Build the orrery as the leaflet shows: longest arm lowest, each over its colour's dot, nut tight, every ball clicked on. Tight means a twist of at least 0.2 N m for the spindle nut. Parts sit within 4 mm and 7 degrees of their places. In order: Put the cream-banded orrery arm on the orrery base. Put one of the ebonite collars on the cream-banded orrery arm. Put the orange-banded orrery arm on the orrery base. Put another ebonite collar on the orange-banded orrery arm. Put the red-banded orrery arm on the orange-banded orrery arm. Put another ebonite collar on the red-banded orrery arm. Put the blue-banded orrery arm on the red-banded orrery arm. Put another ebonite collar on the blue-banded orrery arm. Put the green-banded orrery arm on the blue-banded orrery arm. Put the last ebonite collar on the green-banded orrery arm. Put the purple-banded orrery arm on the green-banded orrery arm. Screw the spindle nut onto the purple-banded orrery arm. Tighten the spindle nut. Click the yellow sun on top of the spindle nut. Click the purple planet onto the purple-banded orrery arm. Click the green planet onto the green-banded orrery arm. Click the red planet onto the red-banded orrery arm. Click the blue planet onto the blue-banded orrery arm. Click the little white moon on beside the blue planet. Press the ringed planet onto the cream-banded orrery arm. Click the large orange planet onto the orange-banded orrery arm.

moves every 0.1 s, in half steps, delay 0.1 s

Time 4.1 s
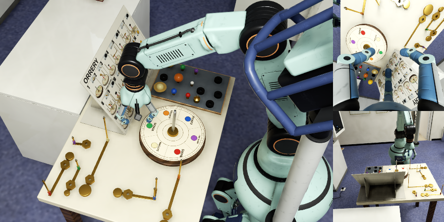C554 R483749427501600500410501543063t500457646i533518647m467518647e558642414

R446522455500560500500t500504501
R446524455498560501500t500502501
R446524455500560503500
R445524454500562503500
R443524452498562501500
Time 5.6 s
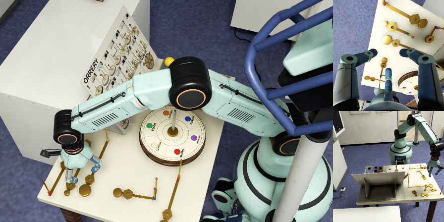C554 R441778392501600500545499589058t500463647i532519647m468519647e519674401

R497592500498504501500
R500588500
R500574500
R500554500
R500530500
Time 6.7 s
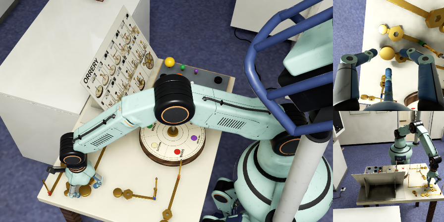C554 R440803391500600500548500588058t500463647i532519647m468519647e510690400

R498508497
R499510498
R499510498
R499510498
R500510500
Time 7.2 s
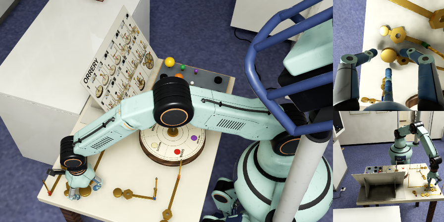C554 R440806390499600500549500587058t500463647i532519647m468519647e510691399

R501510502
R501510502
R500508500
R500506500
R500506500
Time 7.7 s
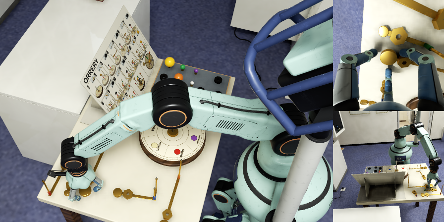C554 R440808390499600500549500587058t500463647i532519647m468519647e509693399

hold
R500504500
R500504500
R500506500
hold
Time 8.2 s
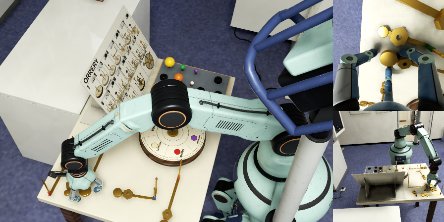C554 R440810390499600500549500587058t500463647i532519647m468519647e509694399

R500500500
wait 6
R500504500
R500506500t500506500i495497500m505497500
Rt500512500i490494500m510494500
Rt500512500i490494500
Rt500505500i491495500m510494500
Rt500499500i496497500m504498500
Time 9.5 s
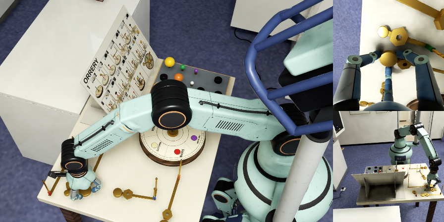C554 R440810390499600500549500587040t500473647i524514647m475514647e509694399

Rt500508497i492495497m508495497
Rt500522490i476486486m524487487
Rt500533482i463479473m536480474
Rt500534480i461477469m539478470
Ri462477470m538478471
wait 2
R502486499
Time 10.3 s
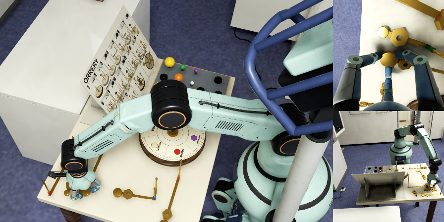C554 R440810390499600500549500587035t500476646i522513646m477513645e509694399

R502468499
R500444500
R500432500
R498422501
R500422500
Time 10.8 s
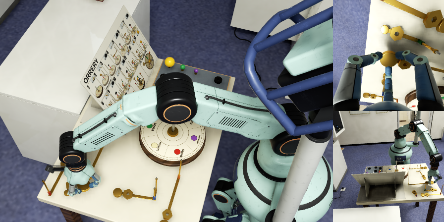C554 R440798390499600500549501587035t500476645i522514646m477513646e511687400

R500424500
R500428500t500531482i462476470
R500426500
R500426500
R500426500
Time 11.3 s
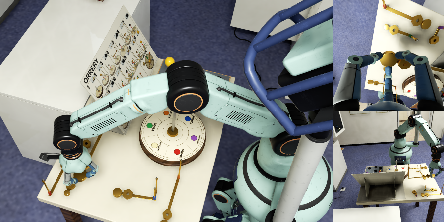C554 R440778390499600500549501587035t500476645i522514646m477513646e517677400

R500426500
R500426500
R500426500
R500426500
R500424500
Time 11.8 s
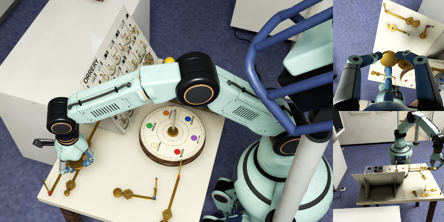C554 R440758391499600500549501587035t500476645i522514646m477513646e522670401

R505428504502496499500
R511428509502490499500
R526434519500476500500
R542440531500464500500t500531483m539479471
R559460544500452500500
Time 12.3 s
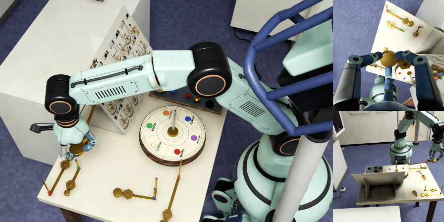C554 R443739393499600499537501593035t500476645i522514646m477513646e529662402

R567478553500442500500
R571492555500436500500i462475469m538478471
R573500554501436502500
R573502554501438502500
R571502555503438500500
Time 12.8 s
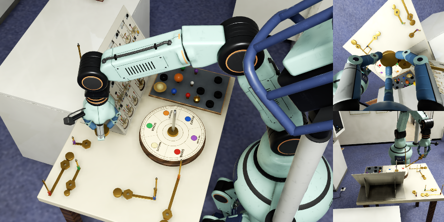C554 R462736407498600498482502598035t500476645i523513646m478514645e545649408

R570502553503438500500
R570504553501436502500
R570502553501438502500
R571502555501438502500
R573502554502436503500
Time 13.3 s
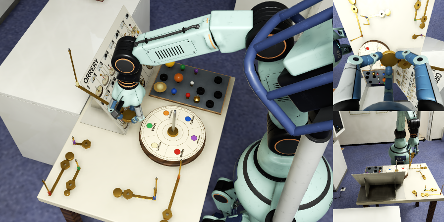C554 R481737422498600497431501572035t500476645i523513646m478514645e561641412

R571504555502436503500
R571504555502438503500
R570502553501438502500
R570502553502436503500
R570504553502438503500i461476468
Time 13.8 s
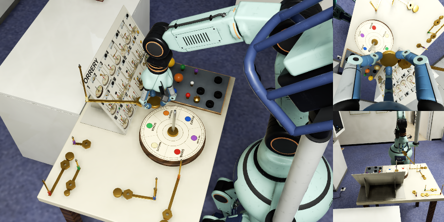C554 R501738437497600496402498521035t500476645i523513646m478514645e574637412

R570504553502438503500
R570510553502438503500
R570526553502438503500
R564546548502442503500
R546566536501458502500
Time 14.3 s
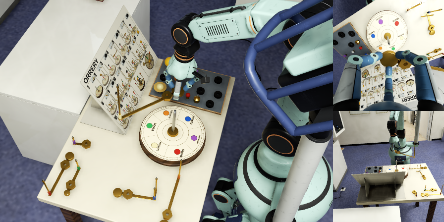C554 R520743452496600495407495464035t500476645i523513646m478514645e582635410

R528578522501474502500
R515572511
R505554504
R500528500500500500500
R500508500
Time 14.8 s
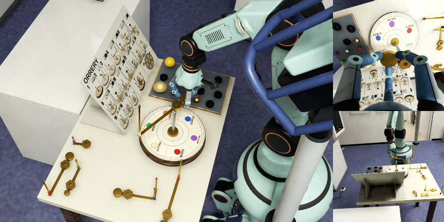C554 R525761456497600495414494449035t500476645i523513646m478514645e575637417

hold
hold
R499498498
R499502498
R499506498502502499500
R499506498
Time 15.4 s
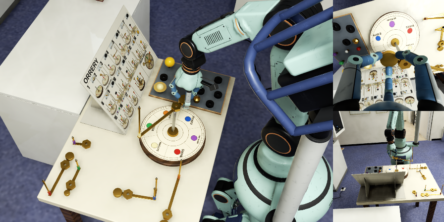C554 R525762456497600495414495449035t500476645i523513646m478514645e574637418

R499506498503502500500
R499506498503502500500
R499506498500502500500
R499508498500502500500
R500508500
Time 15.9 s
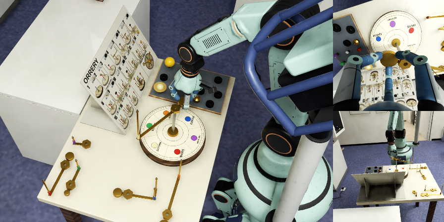C554 R525764456498600498413497450035t500476645i523513646m478514645e572638418

R500510500t500530484i460476468m538477471
R500510500
R500510500
R500508500
R500508500
